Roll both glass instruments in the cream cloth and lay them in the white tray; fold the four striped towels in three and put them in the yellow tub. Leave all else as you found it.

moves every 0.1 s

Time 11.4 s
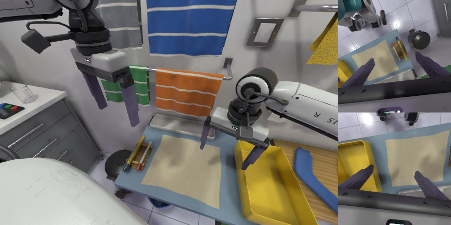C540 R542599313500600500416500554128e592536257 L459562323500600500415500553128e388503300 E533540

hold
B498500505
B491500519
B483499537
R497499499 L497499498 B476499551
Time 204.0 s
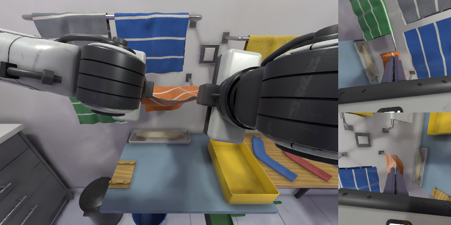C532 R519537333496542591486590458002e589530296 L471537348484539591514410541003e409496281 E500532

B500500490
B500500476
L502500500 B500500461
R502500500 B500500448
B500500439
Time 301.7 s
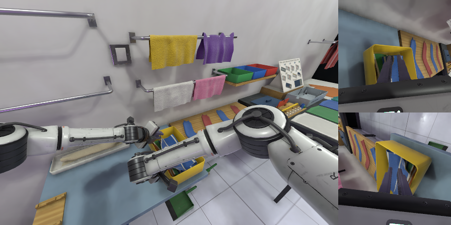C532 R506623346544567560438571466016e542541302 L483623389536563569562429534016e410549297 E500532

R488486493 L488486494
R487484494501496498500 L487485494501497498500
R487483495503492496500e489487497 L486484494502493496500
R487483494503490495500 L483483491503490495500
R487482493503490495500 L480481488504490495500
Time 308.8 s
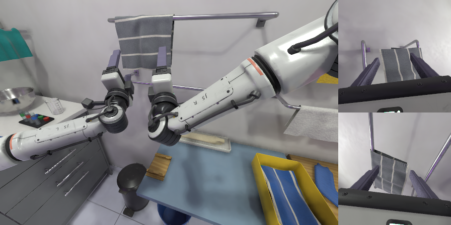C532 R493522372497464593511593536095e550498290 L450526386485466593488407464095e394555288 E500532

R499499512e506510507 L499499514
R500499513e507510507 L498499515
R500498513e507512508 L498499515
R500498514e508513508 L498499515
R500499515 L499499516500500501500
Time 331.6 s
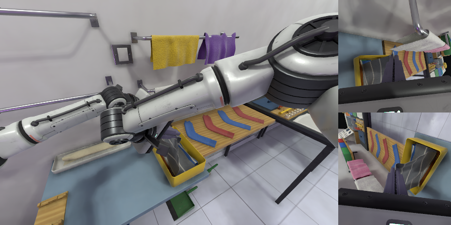C532 R505582345549562561442576469002e540509294 L482584389540560569558425531002e400552292 E500532

R515518508499500502500 L515518508
R514518509 L515518508500500502500
R515518509 L515518509500500502500
R516518509499500501500e511505504 L516518509
R517518509499500502500 L516518509499500501500
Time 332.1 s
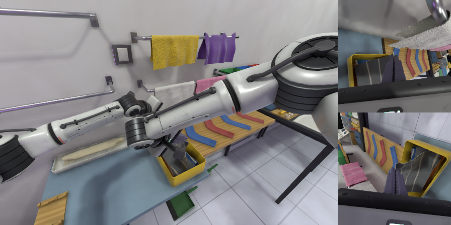C532 R514592350548564560441574468002e546513297 L490594394539561569560426532002e409556296 E500532

R516518508 L516518508499500502500
R515518508500500502500 L516518508
R515517509 L515517508500500501500
R516517508499500501500 L515517508499500501500
R515518508499500501500 L516517508499500501500
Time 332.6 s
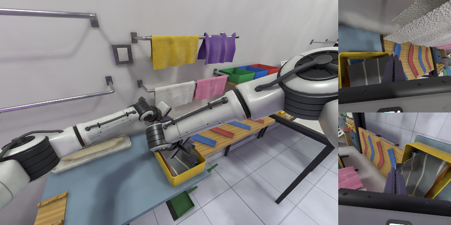C532 R522602355546566560439572468002e553517299 L499604398538563568561428533002e421559299 E500532

R514516508499500501500 L514516507
R511513506 L511513506500500501500
R508507504500500501500 L507508504
R503504501 L504503502500500501500
R501502500 L501501501
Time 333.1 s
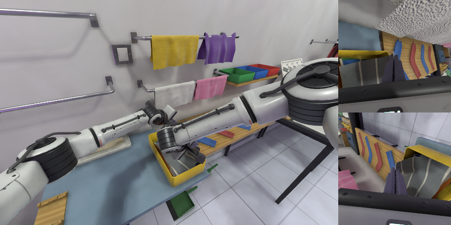C532 R527608358545567559438571467002e557520301 L504610401537564567562429533002e429561300 E500532

hold
hold
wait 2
R499501500e498498499 L499502499
R497503499499500501500e497500500 L498504498
R493508497e496504501 L494508496500500501500
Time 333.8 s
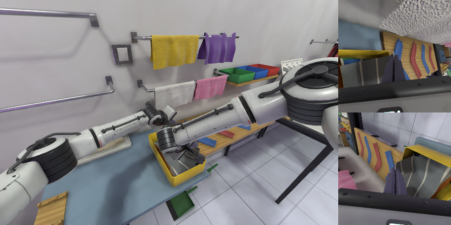C532 R527609357544568559437570467002e556520301 L503611401536564567563430533002e429562300 E500532

R490512495499500502500e493507502 L490511495
R487512493 L486512493499499501500
R484510491 L484510491
R483511490 L484509491
R484512491 L485511491
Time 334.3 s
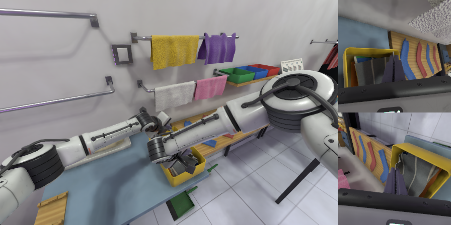C532 R520615353544569558436569466002e550525301 L496616397535565567563431534002e421565297 E500532

R486514492 L486513492
R487515492e490516501 L487514492e486504495
R488516493e493520502 L487515493
R488516494e491520501 L488515494
R489515494500499499500e492522501 L490514494500501499500
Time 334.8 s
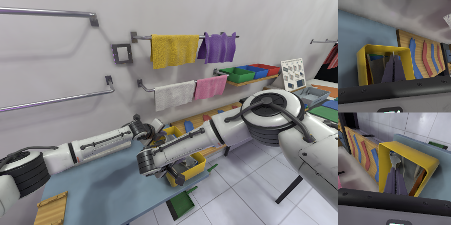C532 R512623349544568558437569466002e544533302 L489624392536565567563430534002e414567294 E500532

R490513495e495522501 L491513495501500499500
R493510497501500499500e496517500 L493509497501500499500
R497506498e496509500 L497505498
R499502499e498502499
L500500500
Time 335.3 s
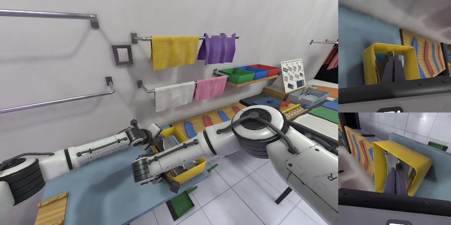C532 R509628348545567559438571467002e542541302 L486629391536564568562429533002e411570292 E500532

hold
hold
hold
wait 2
R498500499 L498500499
R495500497 L496500498
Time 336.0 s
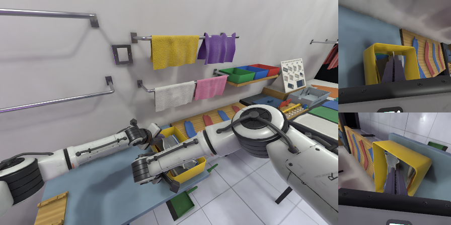C532 R509628347545567559438571467002e542541302 L486628391536564568562429533002e410570292 E500532

R493501496 L495501497
R493501497500500500514 L496500498500500500514
R496500498
hold
hold
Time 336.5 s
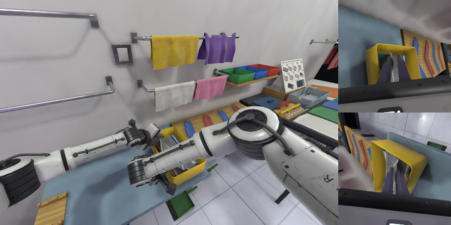C532 R507628346545567559438571467016e540542301 L484628390536564568562429533016e409570291 E500532

hold
hold
hold
R501499501 L501499500
R502498501 L502498501
R502497501 L502497501
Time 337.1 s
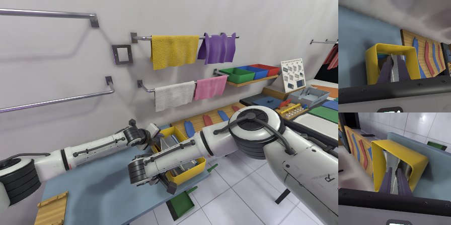C532 R507627346545567559438571467016e540541302 L485628390536564568562429533016e409570292 E500532

R501496501 L501496500
R497493498 L497494498
R492490495 L492490496
R486484493 L487484494
R483479491 L483479491
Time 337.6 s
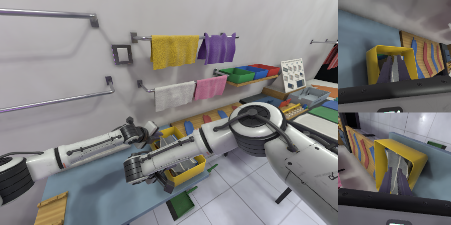C532 R504622345544567559438571467016e539539301 L482623389536564568562429533016e405568291 E500532

R484477491500499500500 L480477490500498499500
R487477493500498500500e494484497 L479477488501496498500
R495477494501497499500 L478476486502493497500
R501477494501496498500 L477477483503491496500
R506479492501496498500 L478478480503490496500
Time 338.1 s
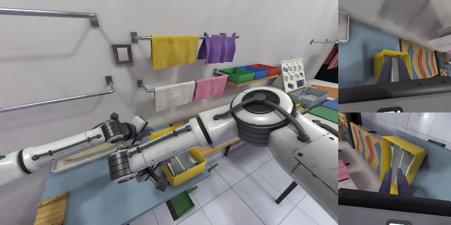C532 R499609341542566562440572464016e538531300 L470610381532560573555425537016e392565283 E500532

R507481490501496498500 L478479479503489496500
R507483489501495498500 L479482478503489496500
R508485489501495498540 L479484477503489496540
R509488489500495499540 L480488478502490497540
R510490490500494499540 L481490479501492498540
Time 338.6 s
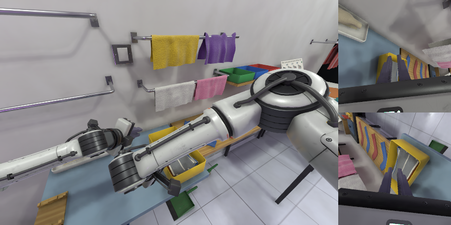C532 R503601335539564566445574461016e544523300 L460600370522554581543420542016e382566273 E500532

R514492492501493499540 L481492479500494500540
R518493493501493499540e520485498 L481494478498494501540
R523494495500493499540 L482494479498494501524
R528494497500493499526 L482493479499495501500
R532494500500493499500 L483495479499495501500
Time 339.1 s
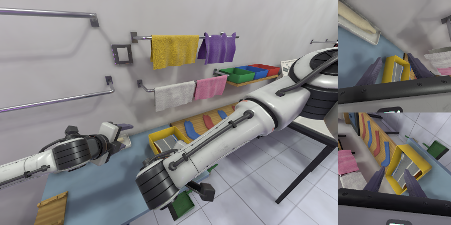C532 R514596331529563572453575454070e558516299 L449596357511555583537421548080e375563266 E500532

R536494501501493499500 L483496478498495501500
R539496501501493500500 L484496478498494501500
R542496501500493500500e551489483 L484497479498494501500
R542497502500493499500e552490479 L485498481499495501500
R540498502500494499500 L487499482499496501500
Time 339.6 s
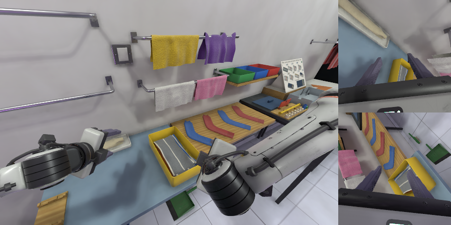C532 R536594332519562576461576448080e585510292 L440594345502557582533422553080e370560259 E500532

R533500501500495499500e546505478 L489499485499496501500
R524500501501496499500e538513483 L493500490499497501500
R513500501e521510491 L496500495
R504500501500500500500
hold
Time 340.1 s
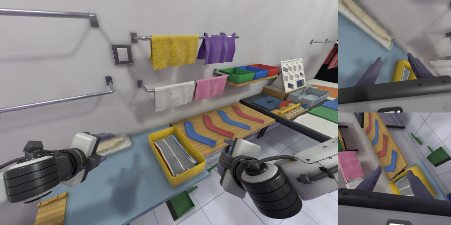C532 R547594333514561578464576446080e601514284 L436593340498558581532423556080e368559256 E500532

hold
hold
hold
hold
hold
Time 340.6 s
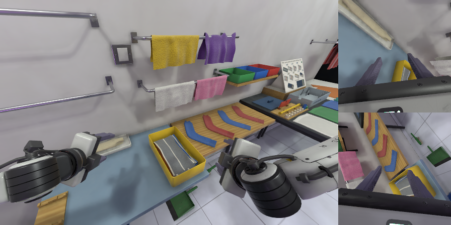C532 R547594333515561578464576446080e601514284 L436593340498558581532423556080e369559257 E500532

hold
hold
hold
hold
hold
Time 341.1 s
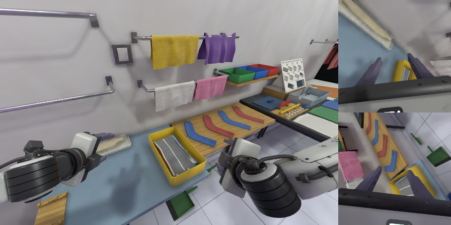C532 R547594333515561578464576446080e601514284 L436593340498558581532423556080e369559257 E500532

done
